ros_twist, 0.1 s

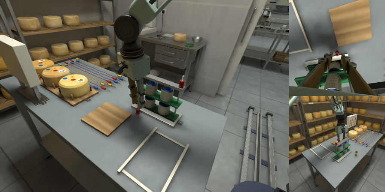R 859 259 75, -5 -13 -99, 94 -34 0, 39. Base. Camera 529 717 496, 45 -70 -56, -82 -57 6

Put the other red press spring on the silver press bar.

twist: {linear: {x: 0.000, y: 0.000, z: -0.015}, angular: {x: 0.00, y: 0.00, z: 0.00}}
gripper: {position: 0.039}
cmd_vel: {linear: {x: 0.000, y: 0.000}, angular: {z: 0.00}}
